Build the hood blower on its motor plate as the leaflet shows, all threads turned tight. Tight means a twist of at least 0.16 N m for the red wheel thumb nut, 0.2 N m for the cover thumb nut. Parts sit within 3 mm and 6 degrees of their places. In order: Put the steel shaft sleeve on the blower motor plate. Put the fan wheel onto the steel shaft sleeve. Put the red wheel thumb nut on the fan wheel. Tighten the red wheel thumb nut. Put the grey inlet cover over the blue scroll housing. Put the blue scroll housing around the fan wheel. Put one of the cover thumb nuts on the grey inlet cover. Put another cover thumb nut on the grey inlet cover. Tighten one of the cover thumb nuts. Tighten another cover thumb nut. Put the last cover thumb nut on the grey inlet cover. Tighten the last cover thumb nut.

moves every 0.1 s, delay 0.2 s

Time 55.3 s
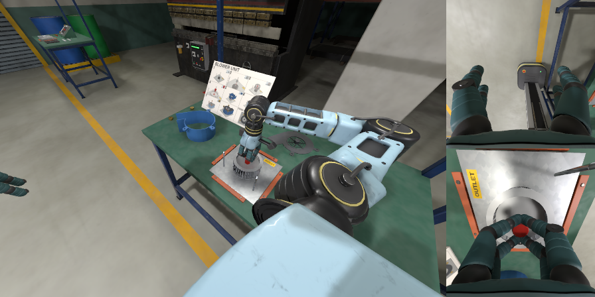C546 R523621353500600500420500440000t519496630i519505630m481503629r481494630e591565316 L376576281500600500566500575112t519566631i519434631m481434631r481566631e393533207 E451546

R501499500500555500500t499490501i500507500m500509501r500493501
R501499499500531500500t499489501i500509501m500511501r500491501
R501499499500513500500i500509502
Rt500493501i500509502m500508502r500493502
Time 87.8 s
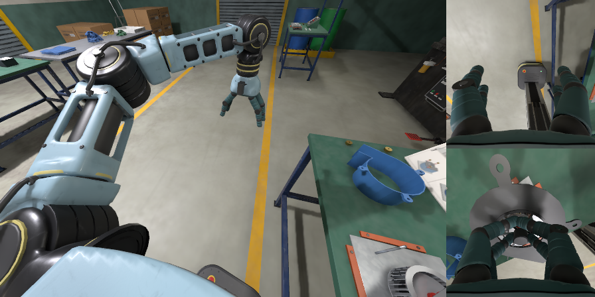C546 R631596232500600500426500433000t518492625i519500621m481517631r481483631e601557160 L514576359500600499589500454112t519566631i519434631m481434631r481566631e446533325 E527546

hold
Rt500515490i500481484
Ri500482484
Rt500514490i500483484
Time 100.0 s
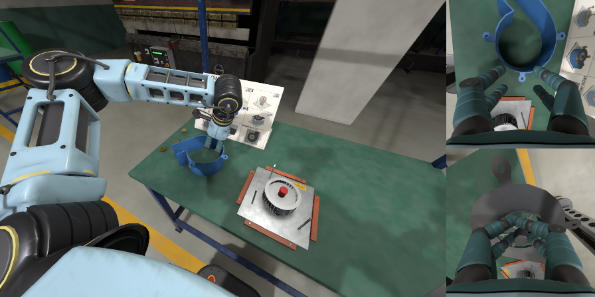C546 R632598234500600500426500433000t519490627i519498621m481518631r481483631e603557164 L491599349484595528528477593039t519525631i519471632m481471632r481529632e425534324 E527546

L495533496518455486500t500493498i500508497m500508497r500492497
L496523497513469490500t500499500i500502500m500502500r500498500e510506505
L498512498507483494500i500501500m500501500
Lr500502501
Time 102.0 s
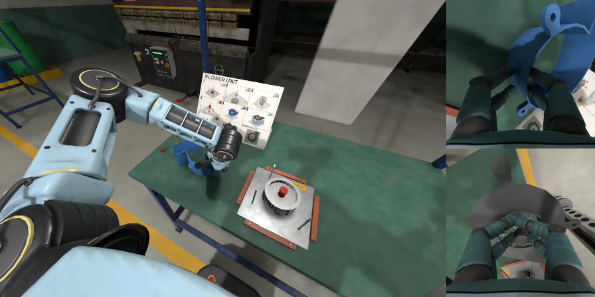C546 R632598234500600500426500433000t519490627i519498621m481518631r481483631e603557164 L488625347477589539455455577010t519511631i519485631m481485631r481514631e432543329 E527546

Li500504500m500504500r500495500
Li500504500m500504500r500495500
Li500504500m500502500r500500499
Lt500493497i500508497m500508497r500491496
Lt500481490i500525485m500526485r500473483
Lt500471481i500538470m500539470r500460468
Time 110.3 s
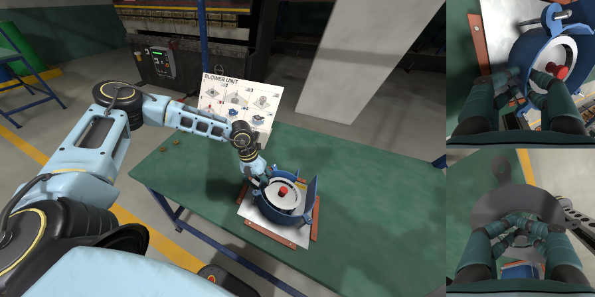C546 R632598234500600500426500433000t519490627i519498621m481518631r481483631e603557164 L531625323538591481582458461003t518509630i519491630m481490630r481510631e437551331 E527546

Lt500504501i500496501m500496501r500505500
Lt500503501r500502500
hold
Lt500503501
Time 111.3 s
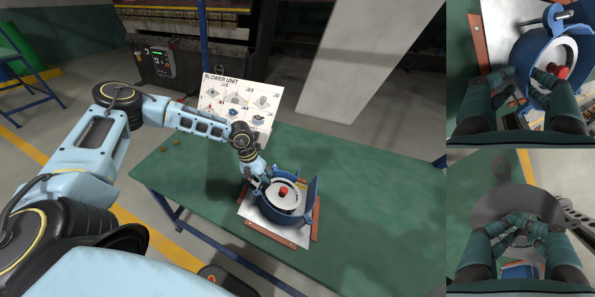C546 R632598234500600500426500433000t519490627i519498621m481518631r481483631e603557164 L531625323538590481581457461015t519515630i519484631m481483631r481516631e437551331 E527546

Lt500505501
Lt499505502
hold
R496499502500497500500 L500496499
R489499508500488499500 L500485499
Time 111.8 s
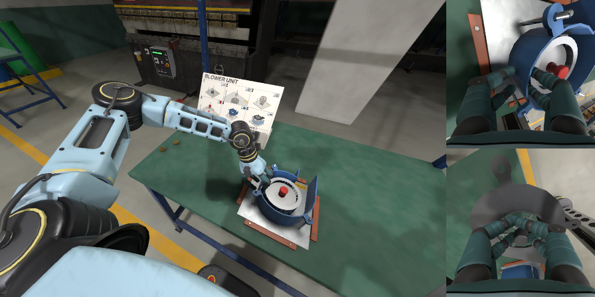C546 R632598234500600500426500433000t519490627i519498621m481518631r481483631e603557164 L531625323538590481581457461016t519516631i519484631m481483631r481516631e437550331 E527546

R481499516500478499500 L500473499
R474498522500470499500 L499463499t500502500
R470497526500465499500 L498457500t500506499i500491500m500492500r500508500
R468497528500463499500 L496454501501499500500t500509499i500488500m500488500r500512500e494479495
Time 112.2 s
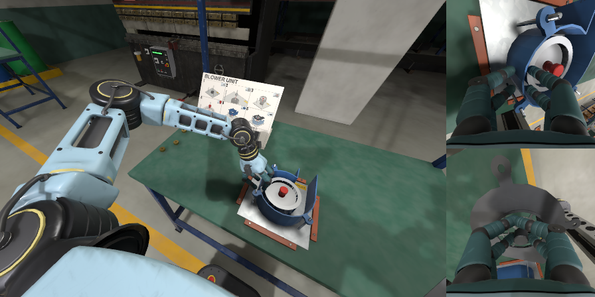C546 R628598237501600500436500423000t519490627i519498621m481518631r481483631e605557166 L531620323538590481581457461020t518520632i519484631m481483631r481516631e435548330 E527546

R468498528500463499500 L492454506503498501500
R468498528499463499500 L481459518506497502500i500493500
R468498527499463499500 L468468532509496503500
R467498528499463499500 L456480545511494504500
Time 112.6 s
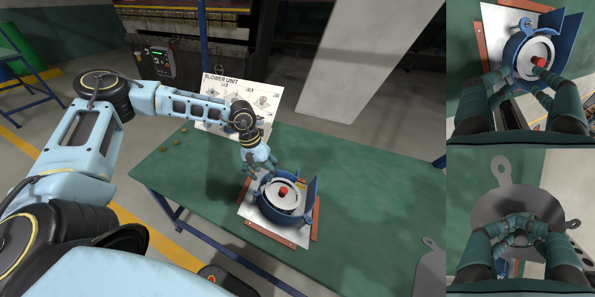C546 R619597246503600500473501404000t519490627i519498621m481518631r481483631e609556173 L529605325538591483582458461038t518528631i519474631m481473631r481526631e432542328 E527546

R467498528499462499500 L447492554512493504500
R467498528499462499500 L443502558513493505500
R468498528499463499500 L442509560513493505500e465506486
R468498528499463499500 L441513560513492505500
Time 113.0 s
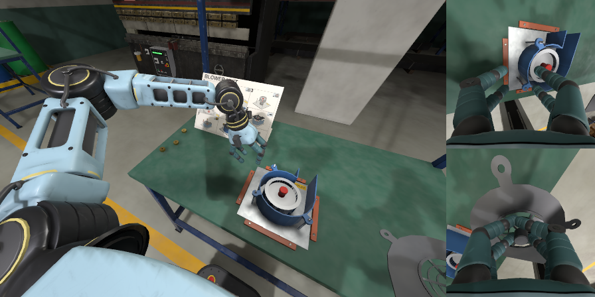C546 R609597256504600499515499401000t519490627i519498621m481518631r481483631e615556183 L516599339536593497586466462041t518529631i519472631m481472631r481528631e420542324 E527546

R469498528498463499500 L441514560514492505500
R468498528498463499500e509498542 L441515560514492505500
R468498528498463499500e507496544 L441515560514492504500
R468498527497463499500 L441515560514492504500
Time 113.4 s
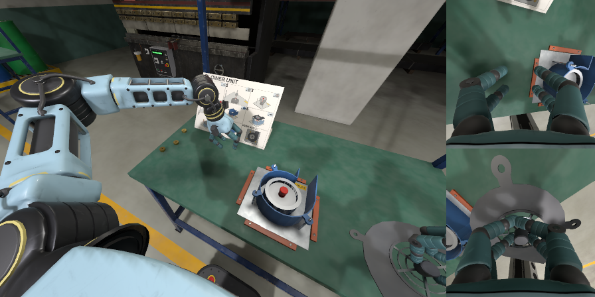C546 R600597264506600500549497413000t519490627i519498621m481518631r481483631e618556192 L500602357532594511590474465041t518529631i519472631m481472631r481528631e412544321 E527546

R469498527497463499500 L441515560514492504500
R469498527497463499500 L441516560514492505500
R469498527497463499500 L441516561515493505500e492507495
R469499527497463499500 L441515560515493504500
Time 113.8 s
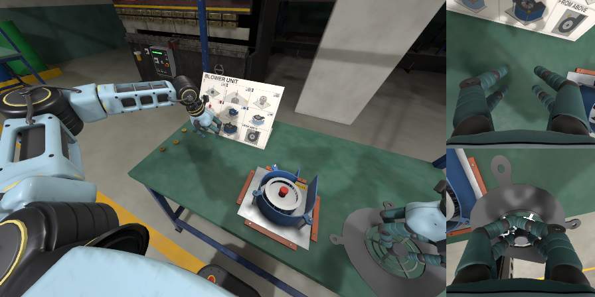C546 R589596274508600499583493445000t519490627i519498621m481518631r481483631e620555210 L480607379526592529594483470041t518529631i519472631m481472631r481528631e404549316 E527546

R469499527497463499500 L442516560515493504500
R469499528497463500500 L442518559515492504500
R469498528496463500500 L443523558515492504500
R469498527496463499500e485494543 L446531554515492504500
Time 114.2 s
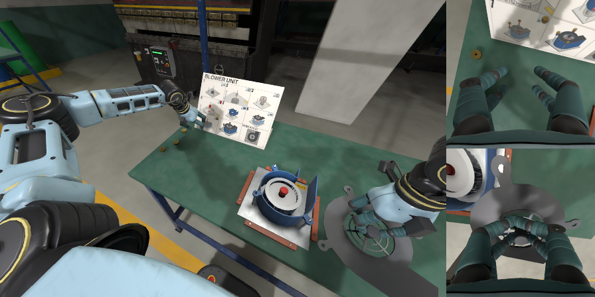C546 R579596283510599499598490484000t519490627i519498621m481518631r481483631e618555225 L461613399519588544597491476041t518529631i519472631m481472631r481528631e403552316 E527546

R469499527496463499500e483486540 L454537547514493504500
R469499527496463499500 L467539533512495503500
R469499527496463499500 L479534519509496502500
R469500526496463499500 L490523508506498501500
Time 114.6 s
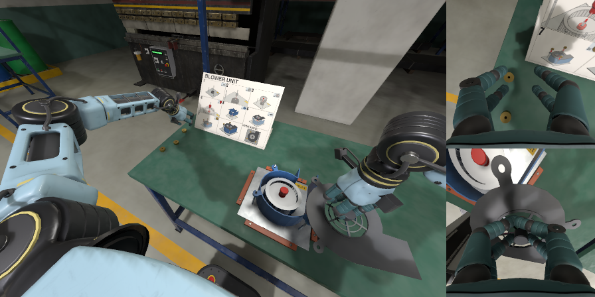C546 R570596292511599499597489521000t519490627i519498621m481518631r481483631e615553236 L446621415513582556598497482041t518529631i519472631m481472631r481528631e406554318 E527546

R470501526496463499500
R470503526495463499500
R470505526495463499500
R470508526495463499500
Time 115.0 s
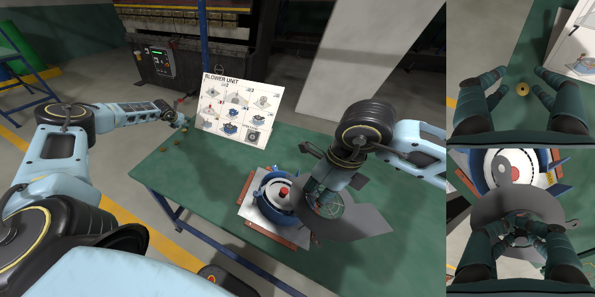C546 R560596301513599499580490559000t519490627i519498621m481518631r481483631e607551248 L441630420510577563599499485041t518529631i519472631m481472631r481528631e409558320 E527546

R472512525495463499500
R474517522495463500500
R478523519495464500500
R485527512496469500500
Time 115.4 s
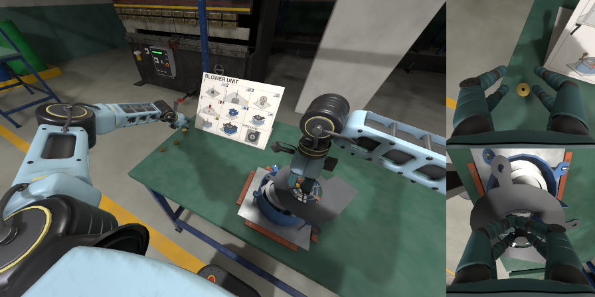C546 R550600311516599498544495590000t519490627i519498621m481518631r481483631e596552261 L441630420510577563599500485041t518529631i519472631m481472631r481528631e409558320 E527546

R491526507497476499500
R496518502498485499500
R499509500
hold
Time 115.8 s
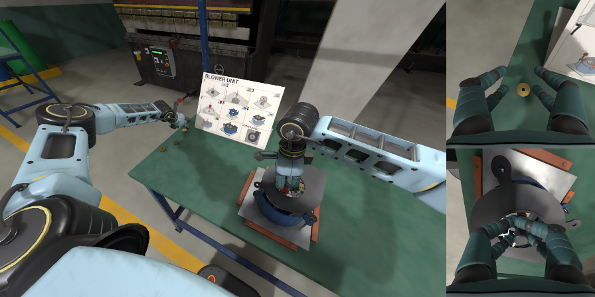C546 R545608315517599498512500599000t519490627i519498621m481518631r481483631e592555264 L441630420510577563599500485041t518529631i519472631m481472631r481528631e409558320 E527546

hold
hold
hold
hold
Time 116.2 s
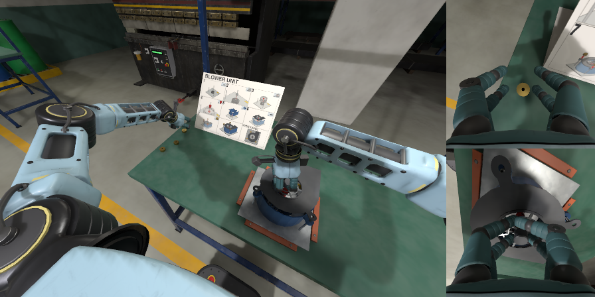C546 R544610316517599499508500600000t519490627i519498621m481518631r481483631e592556264 L441630420510577563599500485041t518529631i519472631m481472631r481528631e409558320 E527546

R501499498
R502499498 L501498498
hold
R502499498
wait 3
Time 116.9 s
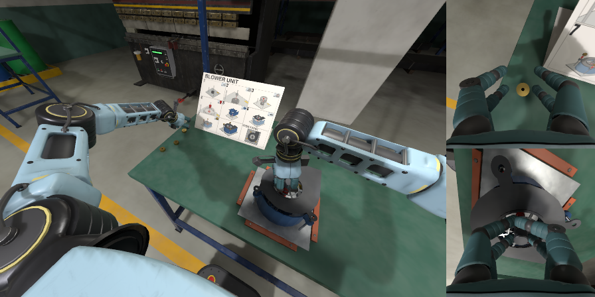C546 R545610315517599499508500600000t519490627i519498621m481518631r481483631e592556264 L441630420510577563599500485041t518529631i519472631m481472631r481528631e409558320 E527546

R501500497 L503499497501499501500
R502502497501500500500 L505499496
R502503497 L505503496
R501503498 L504507497
R500504498 L502511498
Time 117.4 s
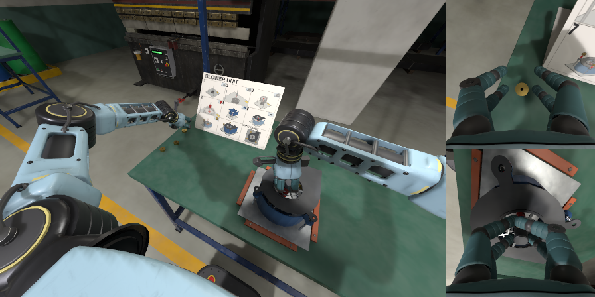C546 R545610315517599499508500600000t519490627i519498621m481518631r481483631e593556264 L442630420509576564599500486041t518529631i519472631m481472631r481528631e409558320 E527546

R500505499 L501511499
R500505498 L501508498
R501505498
R501503498 L500500498
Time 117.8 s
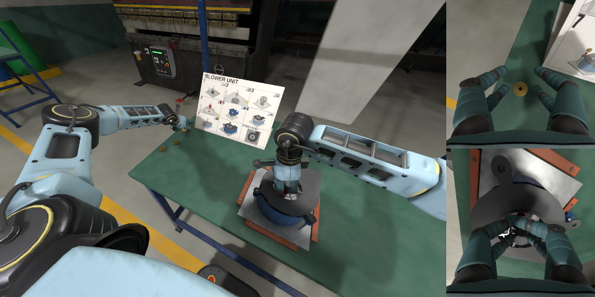C546 R545612315517599499508499600000t519490627i519498621m481518631r481483631e593557263 L443634420509576564599500486041t518529631i519472631m481472631r481528631e410559320 E527546

hold
hold
hold
R500502499t500516491i500485491m500461474r500538475 L500501498t500487500i500511500m500512500r500488500
R500505499t500513493i500489494m500465479r500534479 L500502498
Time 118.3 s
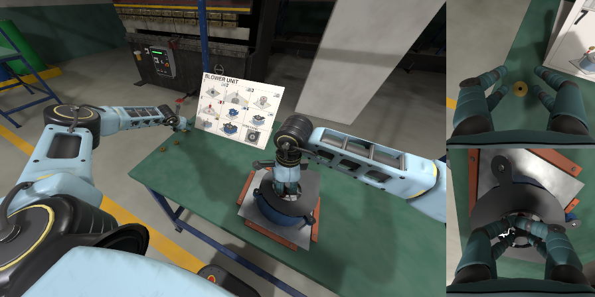C546 R545613315517599499508499600000t519490627i519498621m481518631r481483631e593557263 L443634420509576564599500486041t518529631i519472631m481472631r481528631e410559321 E527546

R500507498t500511495i500492497m500468483r500531483 L500502498t500487499i500512500m500512500r500488500
R501506498500499502500t499509496i500494498m500471485r500528485 Li500505500m500505500r500495500
R502502498500498509500t499508497i500496499m500473487r500526487 Lt500496500i500505500m500499500r500501500
R502499499501496517500t500507497i500497499m500474487r500525488 Lt500499500i500501500m500503499r500497499
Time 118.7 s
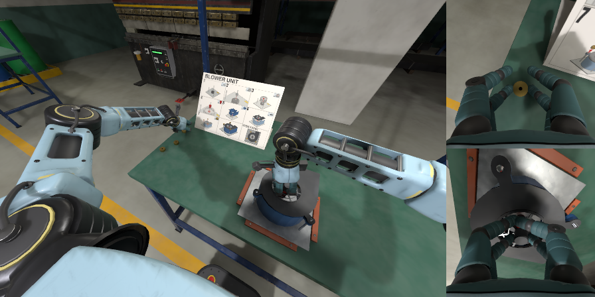C546 R545615315517599499508499600000t519490627i519499622m481518631r481483631e593558263 L443635420509576564599500486018t518516631i519482631m481481631r481519631e411559321 E527546

R502498499501497516500t500502499i500503502m500481492r500518492 Lt500495498i500508497m500511496r500489496
R502498499t500492502i500516506m500496498r500503498 Lt500491496i500515494m500519493r500480493
Rt500485503i500525508m500506500r500493500 Lt500487494i500520491m500524490r500476490
Ri500524507m500508500r500491500 Lr500476490
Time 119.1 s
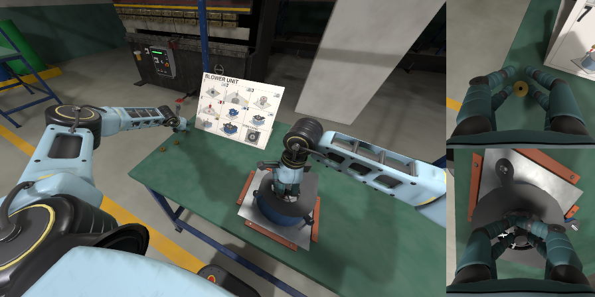C546 R545615315502600500505500600000t519489628i519501623m481518631r481482631e598561259 L443635420509576564599500486009t518512630i519487630m481482631r481518631e411559321 E527546

Rm500508500r500491501 Lt500497498i500506497m500520492r500481492
Rm500505500r500495500 Lt500503501i500496501m500510497r500490497
Rm500502500r500498500 Lt500507502i500492502m500505498r500495498
hold
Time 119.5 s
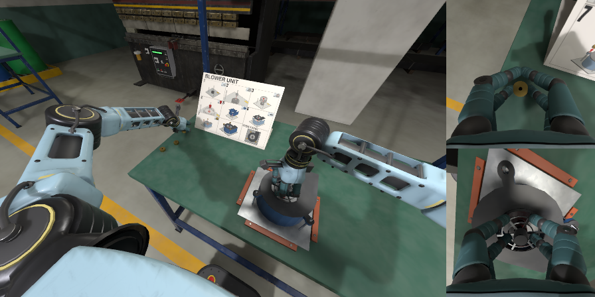C546 R545615315500600500504500600033t519475631i519524631m481526631r481474631e598561259 L443635420509576564599500486000t518507628i519495627m481482631r481518631e411559321 E527546

Rr500501500 Lt500502501i500498501m500509497r500491497
Lt500493497i500509496m500518493r500482493
Lt500488495i500516493m500524490r500476490
hold
